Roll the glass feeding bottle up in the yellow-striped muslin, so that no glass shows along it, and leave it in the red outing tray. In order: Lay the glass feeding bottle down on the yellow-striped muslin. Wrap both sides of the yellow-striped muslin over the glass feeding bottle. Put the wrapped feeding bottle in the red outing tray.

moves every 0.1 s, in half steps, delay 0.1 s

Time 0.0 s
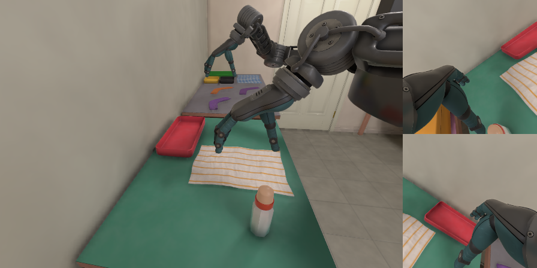C529 R518539452500600500402500518096t515488623i521606624m504606625r487607622e594530511 L522555335501600500598499482096t515512623i521394624m504394625r487393622e609507264

hold
R500494500 L500494500
R500482500e500482500 L500482500e500482500
R500464500e500464500 L500464500e500464500
R500450500e500452500 L498450500e500452500
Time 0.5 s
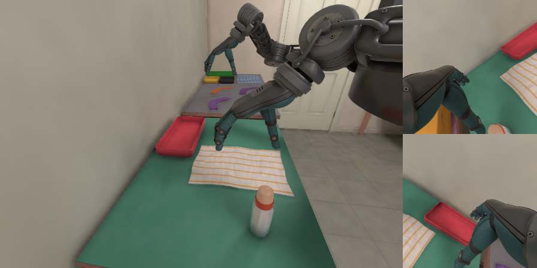C529 R518537452500600500402500518096t515488623i521606624m504606625r487607622e594529511 L522552335501600500598499482096t515512623i521394624m504394625r487393622e609506264

R500446500e498450498 L500446500e500452500
R500450500e498452500 L500450500e500454500
R500458500e500456500 L500458500e500456500
R500466500e502462502 L500466500e500460500
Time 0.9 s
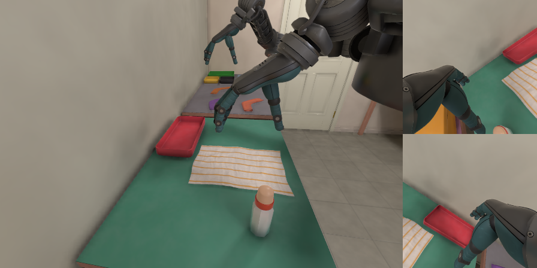C529 R518525452500600500402500518096t515488623i521606624m504606625r487607622e594516511 L522540335501600500598499482096t515512623i521394624m504394625r487393622e609493264

R500478500e502472502 L500478500e500470500
Le498488500
hold
hold
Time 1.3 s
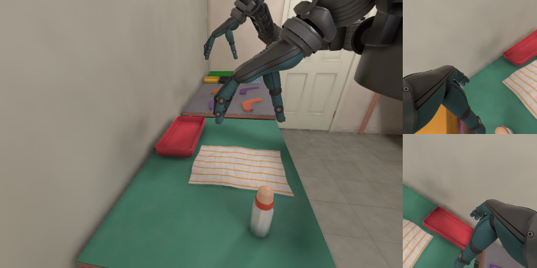C529 R518522452500600500402500518096t515488623i521606624m504606625r487607622e595512512 L522538335501600500598499482096t515512623i521394624m504394625r487393622e609489264

hold
hold
L505508493508496502500t500497501i500502501m500501500r500505500
L513518486516490503500t500485504i500508503m500505501
L518528483519488506500t500495501i500503501m500502500r500503500
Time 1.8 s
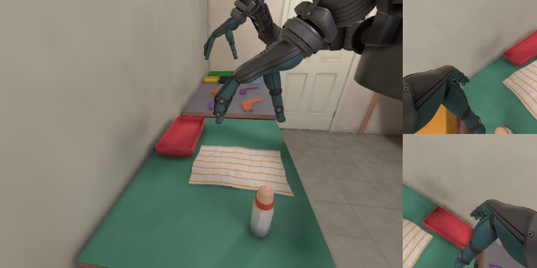C529 R518522452500600500402500518096t515488623i521606624m504606625r487607622e595513512 L522538334500600502598500483096t515511623i521395624m504394625r487395622e610493263

L520532483521486506500t500484503i500509502m500507500e531672496
L520534482525486507500t500501500i500498500m500500499e544670513
L523538474527482505500t500507499i500496499m500500499
L526542471529480506500m500498500
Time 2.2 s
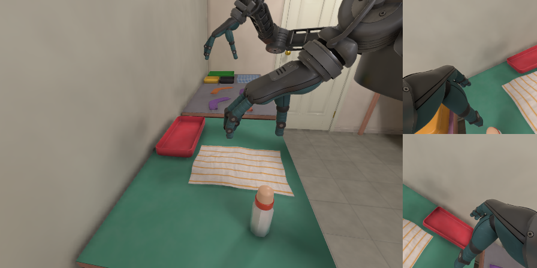C529 R518522452500600500402500518096t515488623i521606624m504606625r487607622e595513512 L526545331494598520600507494083t515500626i521404627m504399625r488398622e620535263

L526544472531480508500
L525544474531482508500
L525544474529482508500
L525542474529482508500
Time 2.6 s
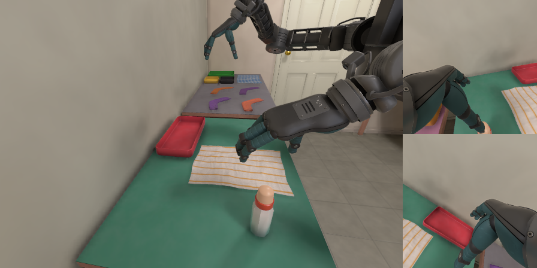C529 R518522452500600500402500518096t515488623i521606624m504606625r487607622e595513512 L531553327486591538599512509094t515508624i521399626m504398625r488398622e634553271

L527544475529482508500
L527544475531480508500
L527544475531480508500
L525546476529482506500
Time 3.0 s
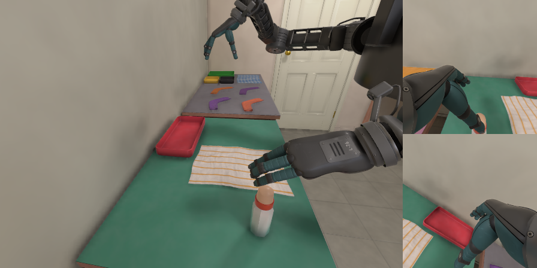C529 R518522452500600500402500518096t515488623i521606624m504606625r487607622e595513512 L537563321472578556595514528094t515508624i521399626m504398625r488398622e657568289

L525548478529482506500
L523552478531482508500
L524556480531480508500
L522562484531480508500e554504566
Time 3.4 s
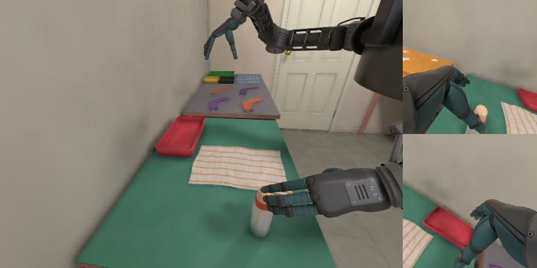C529 R518522452500600500402500518096t515488623i521606624m504606625r487607622e595513512 L541571318462564566590511541094t515508624i521399626m504398625r488398622e668571300

L519566487529482508500e549488540
L516568489529482508500e545474511
L514570491527484507500e536470491
L512562492523486507500e524474482
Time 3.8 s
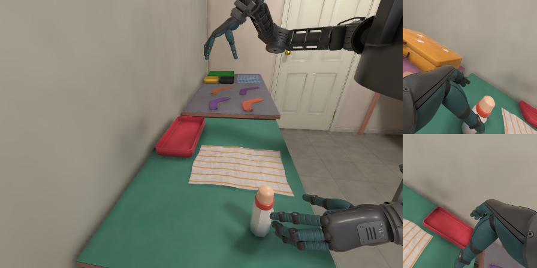C529 R518522452500600500402500518096t515488623i521606624m504606625r487607622e595512512 L545584315449546572583506555094t515508624i521399626m504398625r488398622e679570309

L507548495518488503500e512488492
L504530499512492502500e505500507
Le500504508
L500502500500500500500
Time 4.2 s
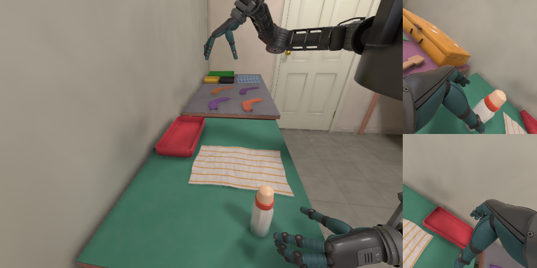C529 R518522452500600500402500518096t515488623i521606624m504606625r487607622e595513512 L546595314441534573578500563094t515508624i521399626m504398625r488398622e682567309

hold
hold
hold
L491510513t500495500i500502500m500505500r500505500
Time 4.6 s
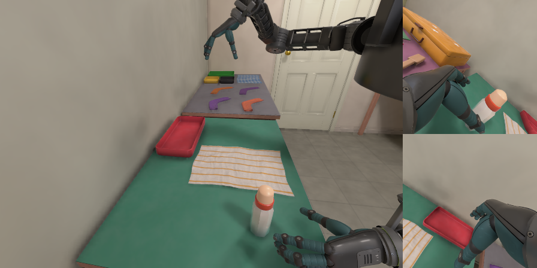C529 R518522452500600500402500518096t515488623i521606624m504606625r487607622e595513512 L546595314441534573578500563094t515508624i521399626m504398625r488398622e682567308

L482520527i500508500
L474530540t500496500i500503500m500505500r500505500
L469534545t500496500i500502499m500505500r500504500
L467530544m500501500
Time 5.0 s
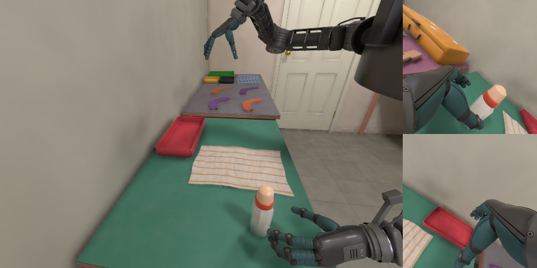C529 R518522452500600500402500518096t515488623i521606624m504606625r487607622e595513512 L543598319441534573578500563084t515503625i521405626m504403625r488403622e679569309

L470522541t500486501i500507501m500503500r500502500e472520509
L475514532t500496500i500502500e477512502
L483510523t500489500i500507501m500505500e484510501
L491506513t500507499i500498499m499500500
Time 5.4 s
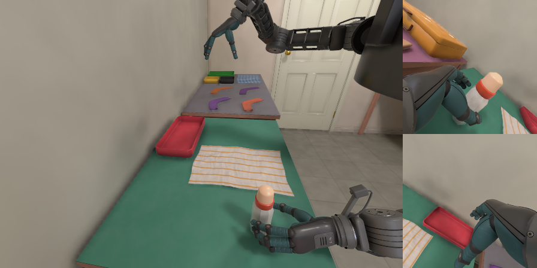C529 R518522452500600500402500518096t515488623i521606624m504606625r487607622e595512512 L537603327441534573578500563070t515493625i521409626m504407625r488406622e673574311

Lm500499500
hold
Lt500503500
hold
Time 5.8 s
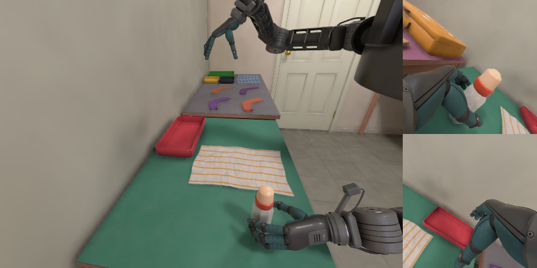C529 R518522452500600500402500518096t515488623i521606624m504606625r487607622e595513512 L536604329441534573578500563077t515499624i521407625m504407625r488406622e672575312

hold
Lt500495500i500506500m500505500r500505500
Lt500496500
Lt500496500i500506500m500505500r500505500
Lt500496500i500506500m500505500r500505500
